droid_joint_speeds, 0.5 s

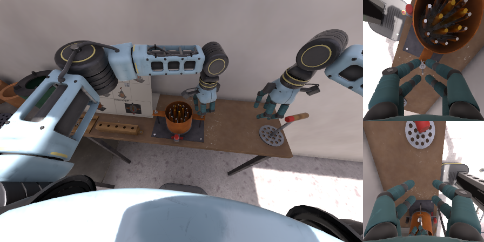R joints 99 65 -90 114 96 -95 -131, 434 -265 1006, 1 1 -100, -100 0 -1, 33, tips 19 -25 131, 19 25 131, -19 25 131, -19 -25 131. L joints 96 8 -95 84 96 -86 -79, 452 -42 959, 0 0 -100, 90 43 0, 8, tips 19 11 130, 19 -13 130, -19 -12 130, -19 11 131. Torso joints 684. Base. Head 7 57. Camera 123 6 1370, 53 7 -84, 12 -99 0

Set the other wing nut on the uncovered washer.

[0.00, 0.00, 0.00, 0.00, 0.00, 0.00, -0.01, 0.70, 0.000, 0.000, 0.000, 0.000, 0.000, 0.000, 0.000, 0.000, 0.000, 0.000, 0.000, 0.000, 0.15, 0.95, -0.08, 0.75, 0.05, 0.00, 1.22, 0.86, 0.000, 0.000, 0.000, 0.000, 0.002, 0.002, 0.000, 0.002, 0.002, 0.000, 0.000, 0.000, -0.002, 0.000, 0.000, 0.000, 0.00, 0.00]
